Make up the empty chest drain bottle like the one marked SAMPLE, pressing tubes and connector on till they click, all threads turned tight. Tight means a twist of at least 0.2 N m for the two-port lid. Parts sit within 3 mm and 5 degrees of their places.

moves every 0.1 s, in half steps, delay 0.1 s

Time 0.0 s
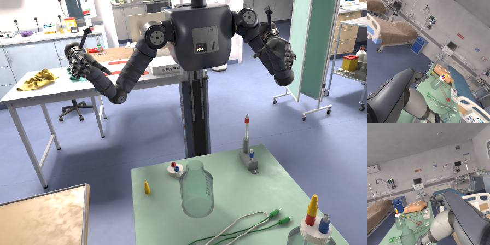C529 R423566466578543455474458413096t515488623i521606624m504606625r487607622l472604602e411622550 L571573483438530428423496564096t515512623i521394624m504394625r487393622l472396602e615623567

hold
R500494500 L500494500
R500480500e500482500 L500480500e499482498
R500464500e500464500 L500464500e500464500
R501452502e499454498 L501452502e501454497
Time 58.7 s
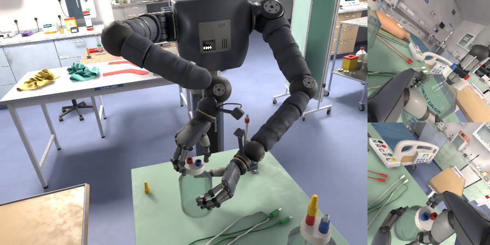C529 R497621403500600500427500432068t515505624i524588625m507588625r491541562l478540556e446535443 L499643402404526496496501600094t515512623i521402626m504403626r487405622l473408608e600601475

R501500502500392500500r500500502l500500502
R500500500499392498500e408502540
R500500500499394498500r499500502l501500501e406518546
R498498501499402498500l501500501
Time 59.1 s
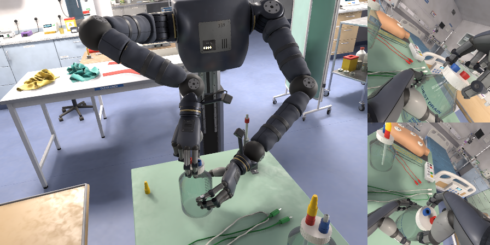C529 R497621404500600500499500400068t515505624i524588625m507588625r490541564l478539558e427535451 L499643402404526496496501600094t515512623i521402626m504403626r487405622l473408608e600601476

R497498499499438498500r500500502
hold
hold
Lt500479504r500503500
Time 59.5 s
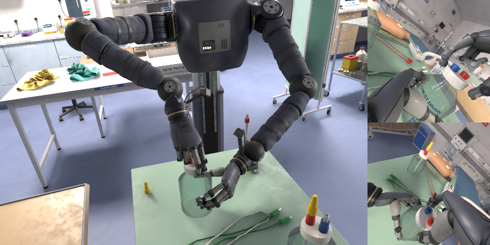C529 R497621404500600500536500407068t515505624i524588625m507588625r490541566l479539559e422535454 L499643402404526496496501600094t515512623i521402626m504403626r487405622l473408608e600601476

hold
R499500498500500500500
Rt500505500i500494500m500495500
R500500500500502500500
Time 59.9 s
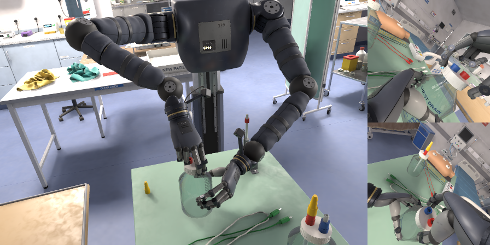C529 R497621403500600500535500407068t515505624i524588625m507588625r490541566l479539559e422535454 L499643402404526496496501600094t515512623i521402626m504403626r487405622l473408608e600601476

R501500502500506500500i500494500m500495500
R501502502500508500500t500504500i500495500m500495500
R500502500500510500500t500504500i500495500m500495500
R500500500500512500500t500504500i500501500m499500500
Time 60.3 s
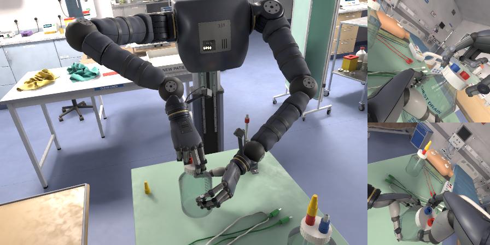C529 R497621403500600500531500405055t515511624i524581625m507582626r490541566l479539559e422535454 L499643402404526496496501600094t515512623i521402626m504403626r487405622l473408608e600601476

R500500500500520500500t500504500i500501500m500501500
R500500500500532500500t500506500i499496500m500495499r500500499
R500500500500552500500t501514498i499490499m500491498r500500497l500500498
R501502497503578501500t502521496i499487498m500488497e549512468
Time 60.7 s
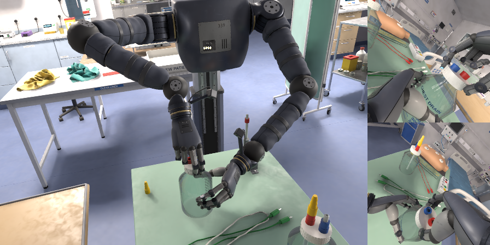C529 R497621404500600500512500401053t514513625i524581625m507582625r490541566l479539559e426538451 L499643402404526496496501600094t515511623i520402626m504403626r487404622l473408608e600601475

R502502499503596501500r500500497l501500497
R500500500501602502500t503522496i499487499m499488498r500500497e577518462
R500500500500604500500l501501498
R499502498500604500500r500500497l500500498e580524472
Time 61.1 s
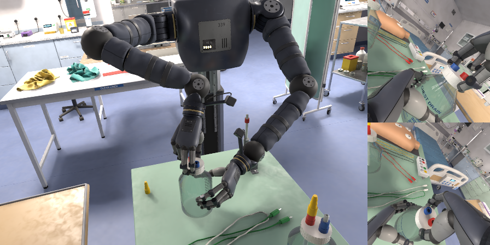C529 R497621403501600500445501416051t515514624i524579625m506580625r490540562l479539556e441542444 L499643402404526496496501600094t514512623i520402626m504403626r487405622l473408608e599600475

R499502498501602502500
R500500500501602502500m500490498r500500497l500500498
R497502499502604499500e560526487
R498502501502602499500e559502490 Le501502502
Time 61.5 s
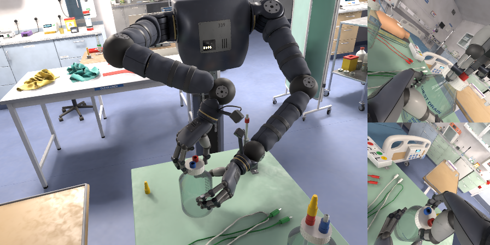C529 R497621403500600500402500478051t516514624i524579626m506579625r491540559l479540553e455548440 L499643402404526496496501600094t514512623i520402626m504403626r487405622l473408608e600600475

R498502501501578502500i498488498r499501498l500501498e548486493
R498500501500538500500
hold
Rt501523496r500502499l500501499
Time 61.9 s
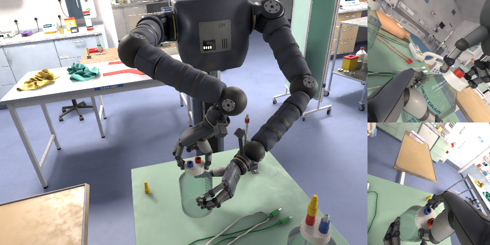C529 R497621403500600500403500524051t516513624i524579625m506579625r490541557l478541551e461546439 L499643402404526496496501600094t514512623i520402626m504403626r487405622l473408608e600600475

R498500501500500500500
hold
hold
R498500501500496500500t500512499i499494499m500495499
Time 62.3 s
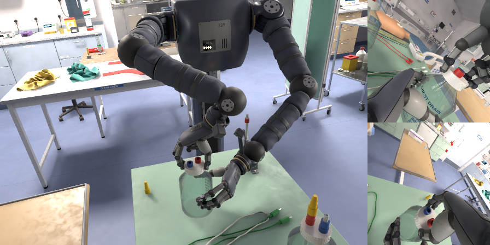C529 R497621403500600500403500524051t516513624i524579625m506579625r490543556l478542551e461546439 L499643402404526496496501600094t514512623i520402626m504403626r487405622l473408608e600600475

R498500501500490500500t499500500i500499500m500499500
R498500501500478500500t500499500i500501500m500502500
R500500500500464500500t500498500i500503500m500503500
R502500499500438500500t500497500i500504500m500504500e479476503
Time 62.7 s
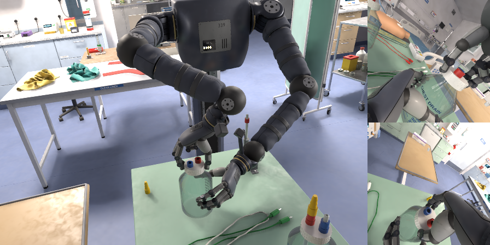C529 R496621403500600500401500513055t517511624i524580625m506580625r490543556l478542551e459545439 L499643402404526496496501600094t515512623i520402626m504403626r487405622l473408608e600601475

R502500499500412500500t499493500i500508500m500507500r500499502l500499501
R500500500500402500500t499495500m500506500r500497503l501498505e448466511
R501500502500400500500r500498506l500499504
R501500502500400500500t499500500r500499504l501498504e436468519
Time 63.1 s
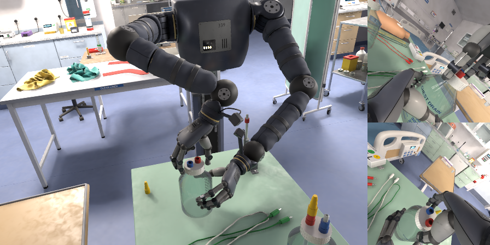C529 R497622403500600500413500451068t516505625i524588625m506587625r490541558l478540554e450538441 L499643402404526496496501600094t514512623i520402626m504403626r487405622l473408608e600601475

R500500500499400498500l501499504
R500498500499400498500r500500502l501499504e428476529
R501500502500400500500r500500502e413498536
R501500502500400500500r500500502
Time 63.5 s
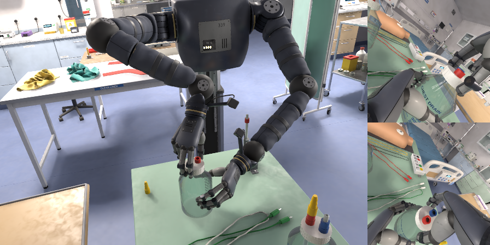C529 R497622403500600500461500408068t515505625i524588625m506588625r490540562l479539558e438534445 L499643402404526496496501600094t515512623i520402626m504403626r487405622l473408608e600600475

R498500501500406500500r500500502e420518541
R497500499499442498500r500500502 Le503506501
R498500496499480498500
Li500513502m501508500r500504500
